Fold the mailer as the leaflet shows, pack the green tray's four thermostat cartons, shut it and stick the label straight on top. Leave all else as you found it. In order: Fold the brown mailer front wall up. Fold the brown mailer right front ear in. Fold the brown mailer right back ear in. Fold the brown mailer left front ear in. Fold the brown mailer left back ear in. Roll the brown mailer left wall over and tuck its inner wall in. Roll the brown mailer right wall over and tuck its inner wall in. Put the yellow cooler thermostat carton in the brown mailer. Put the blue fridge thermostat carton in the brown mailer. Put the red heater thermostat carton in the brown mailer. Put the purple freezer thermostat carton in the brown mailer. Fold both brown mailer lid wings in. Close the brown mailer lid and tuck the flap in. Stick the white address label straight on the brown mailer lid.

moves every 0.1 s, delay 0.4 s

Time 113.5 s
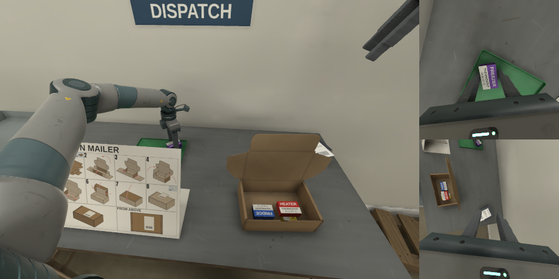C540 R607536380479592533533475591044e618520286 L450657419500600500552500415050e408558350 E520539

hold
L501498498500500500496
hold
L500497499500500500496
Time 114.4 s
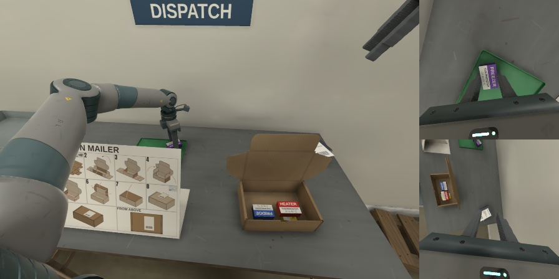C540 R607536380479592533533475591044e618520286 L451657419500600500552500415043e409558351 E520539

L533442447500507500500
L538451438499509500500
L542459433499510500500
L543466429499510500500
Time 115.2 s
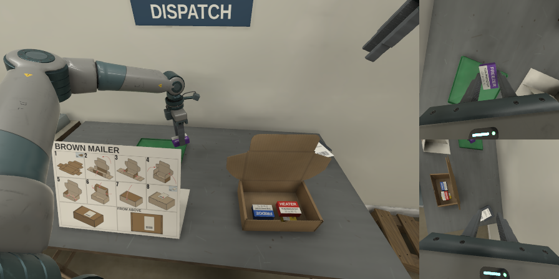C540 R607537380479592533533475591044e619520286 L466631396500600501543501410043e401540346 E520539

L541492420499511500500e527486506
L542497420498510500500e534488509
L544501421498510500500e544489511
L549503424499510500500e555490513
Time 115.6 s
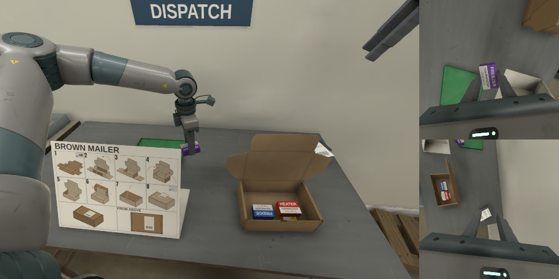C540 R607536380479592533533475591044e618520286 L479623373500600501533501406043e401532344 E520539

L554504429499511500500e567491513
L563504438499511500500e578494512
L571502450499511499500e585497508
L579501465499510499500e588501504
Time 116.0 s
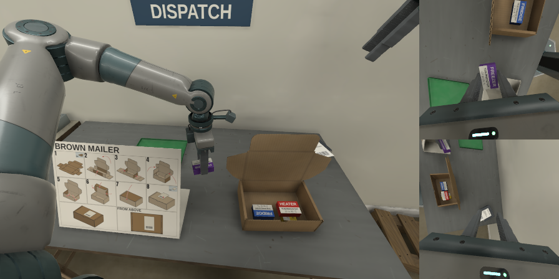C540 R607537380479592533533475591044e618520286 L493622349500600501522501402043e410527346 E520539

L583502479499510499500e587507500
L583511492500509499500e583516498
L577521501500507499500
L557530505500505499500
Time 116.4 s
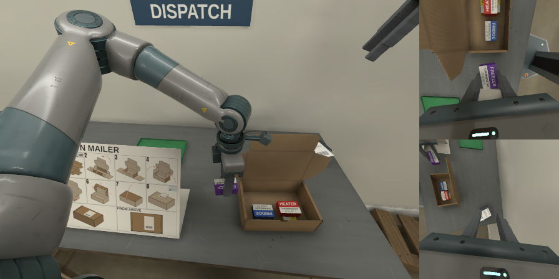C540 R607536380479592533533475591044e618520286 L513623330499600501510501401043e434524350 E520539

L535533505
L515525503
hold
L499504500
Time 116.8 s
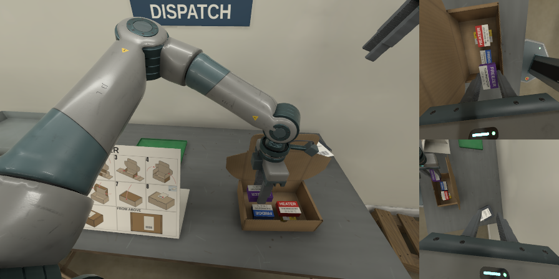C540 R607537380479592533533475591044e618520286 L538627327499600500501500400043e461527350 E520539

hold
hold
hold
hold
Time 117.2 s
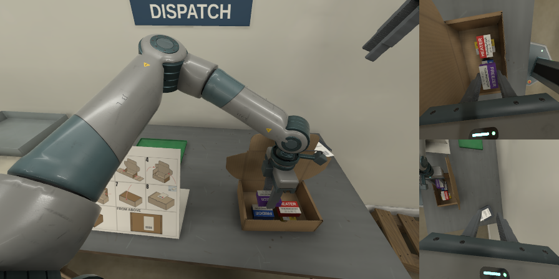C540 R606537380479592533533475591044e618520286 L545635328500600500499500400043e470534350 E520539

hold
L498499500
hold
L498500500
hold
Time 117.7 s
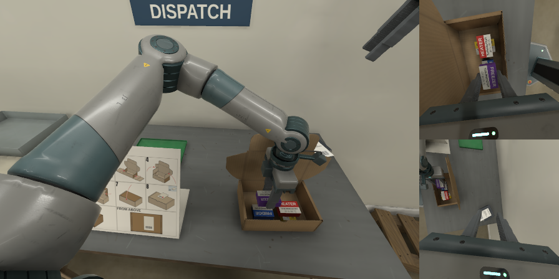C540 R607537380479592533533475591044e618520286 L545635329500600500499500400043e470534350 E520539

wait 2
L499518500
L499535500501500499500
L499543500
L499536500
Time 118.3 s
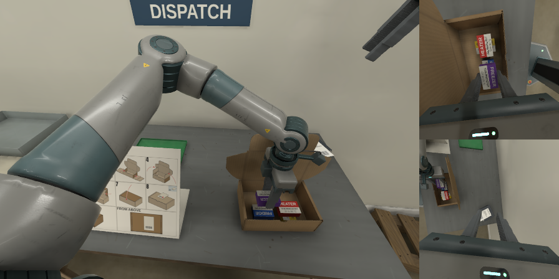C540 R607537380479592533533475591044e618520286 L545636329500600500499500400043e469535350 E520539

L499525500e506516501
L499516499
hold
L499503499500500500517
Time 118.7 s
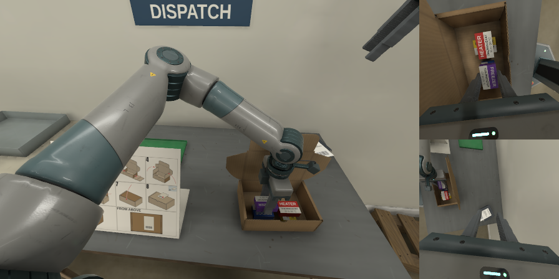C540 R607537380479592533533475591044e618520286 L545645329500600500499500400043e471540351 E520539

hold
hold
hold
L499497499
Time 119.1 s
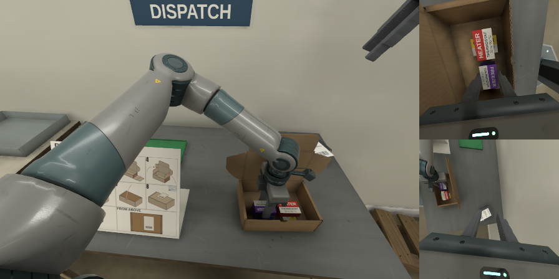C540 R607537380479592533533475591044e618520286 L544651329500600501499501400044e472544351 E520539

L499485499
L499468499
L499444499
L498426498
L498413497e483449491
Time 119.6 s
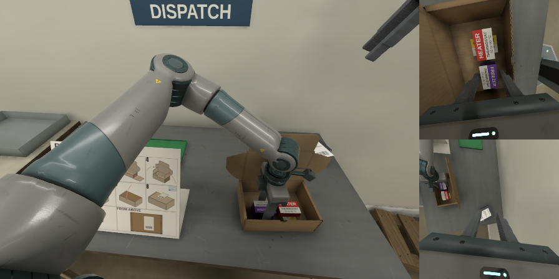C540 R607537380479592533533475591044e618520286 L544651329500600500499500400060e472544351 E520539

L497409495500500500496e483447488
L497408493500501499500e482448486
L496408494501502498496e479451485
L492409500502504496500e472456486
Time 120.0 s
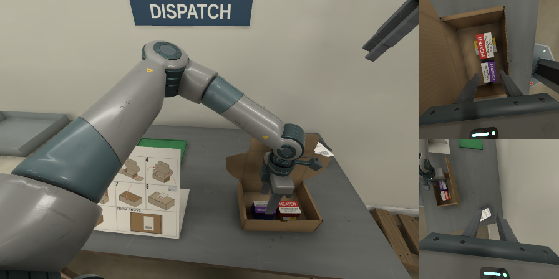C540 R607537380479592533533475591044e618520286 L545637329501600501499501400060e469535350 E520539

L487413510503506495496e463463488
L481425531503508493500e454478495
L476440552504509493496e449493501
L473455570504508492500e448506506
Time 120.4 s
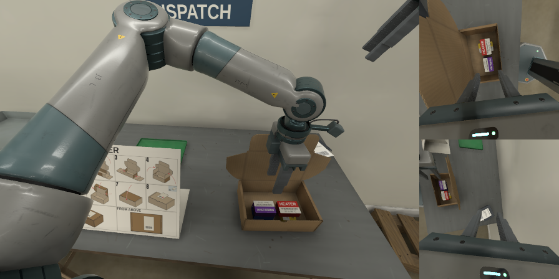C540 R607537380479592533533475591044e618520286 L544608328502600501498501400053e463518346 E520539

L472466580504508492500e452513508
L473472583504508492500
L474475584505509492500
L474476585505509492500
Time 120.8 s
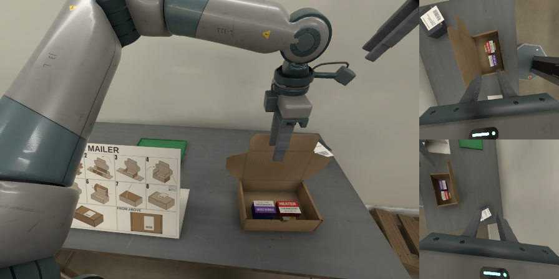C540 R607537380479592533533475591044e618520286 L540583335509600504491505401045e449508343 E520539

L474477585505508492500
L474476585505508492500
L474475584505508493500e496514505
L474472583506508492500e505509505
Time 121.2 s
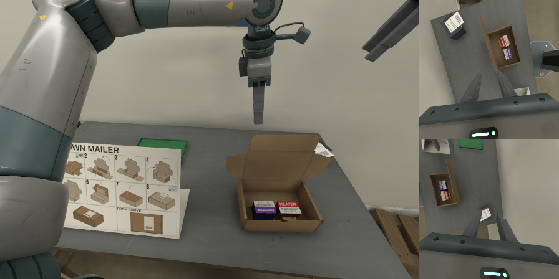C540 R607537380479592533533475591044e618520286 L531573361518598507482510402045e434512345 E520539

L475470579506508493500
L479474566505507493500
R500503498 L483480549504505495500
R501524501 L490488529503503497500
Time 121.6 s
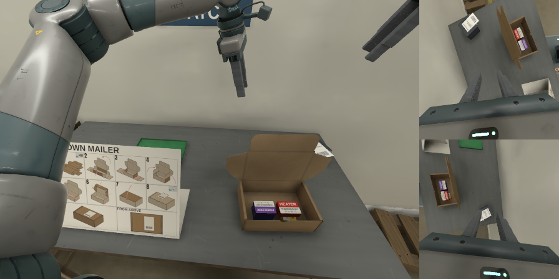C540 R607537380479592533533475591044e619520286 L523565388528596509474516405045e428519347 E520539

R503547503
R503557502499500500500
R503550501
R501531499
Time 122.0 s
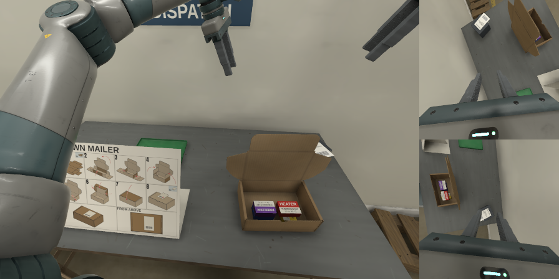C540 R607537380479592533533475591044e619520286 L515557411536593510468522408045e432520348 E520539

R499514498500500501500
R499504498
hold
hold
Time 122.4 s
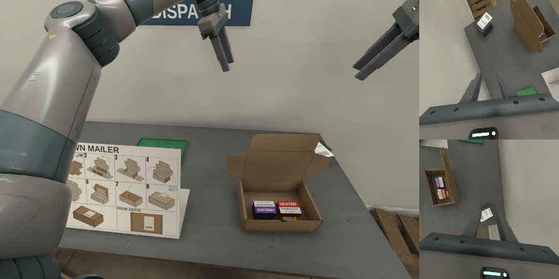C540 R607552381479592532533476591044e625530284 L514555415537592511467524409045e433520348 E520539

hold
hold
hold
R498498499 L501499498
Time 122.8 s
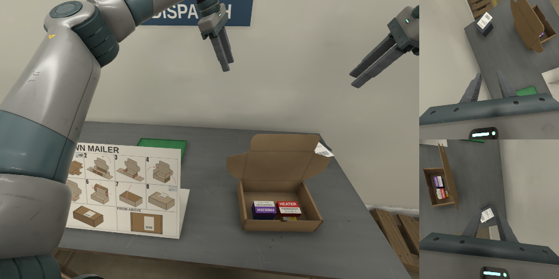C540 R608556381478592532533476591044e627533284 L514555415537592511467525409045e433520348 E520539

hold
R498498499 L501499498
hold
hold
B499498501
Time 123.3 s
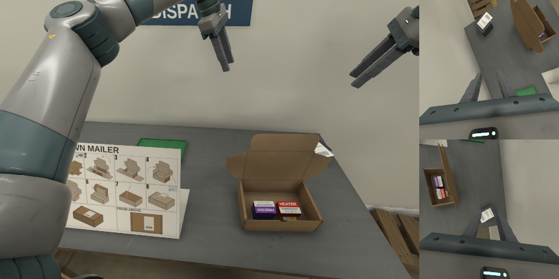C540 R607556382478592532533476591044e627533284 L514555415537592511467524409045e433520348 E520539

B495491506
B488482513
B482471520
B477462526
B473453531
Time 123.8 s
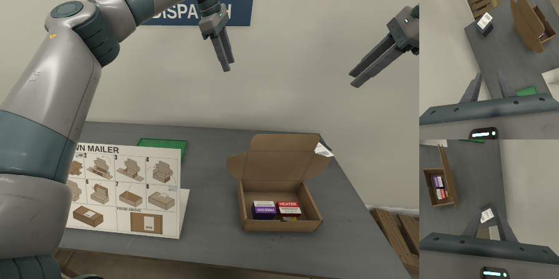C540 R607556382478592532533476591044e627533284 L515555415537592511467524409045e433520348 E520539

B469448535
B466443538
B465440541
R499499499 B464439542
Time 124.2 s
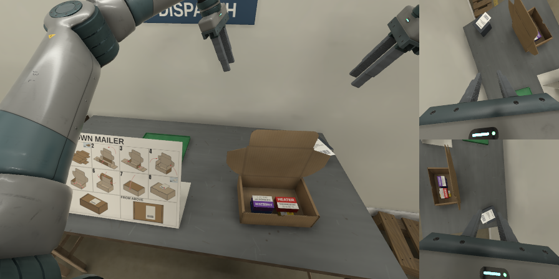C540 R607555381479592532533476591044e628533283 L515555414537592511467524409045e434520347 E520539

B465440542
B466442539
B469446536
B472453532
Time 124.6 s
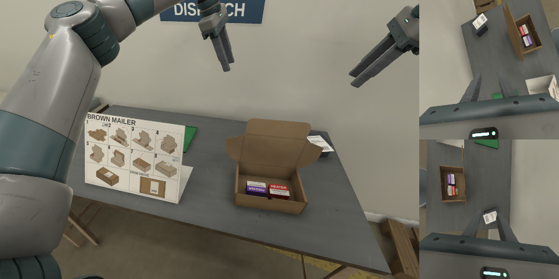C540 R607556382478592532533476591044e627533284 L515555415537592511467524409045e433520348 E520539

B477460528
B481469522
B487479515
B493489508
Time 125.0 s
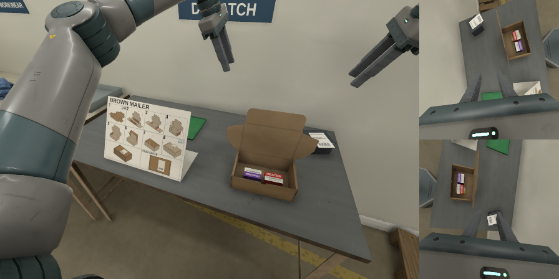C540 R607555382478592532533476591044e626533285 L515555415537592511467525409045e433520349 E520539

hold
hold
hold
hold
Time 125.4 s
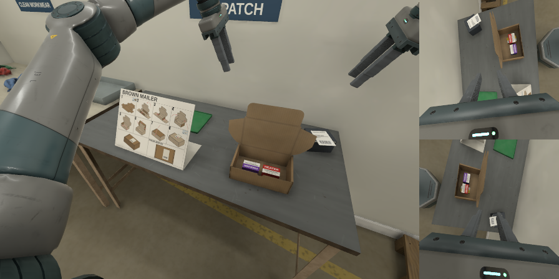C540 R607556382478592532533476591044e625533285 L514555415537592512467525409045e433520349 E520539

hold
hold
hold
hold
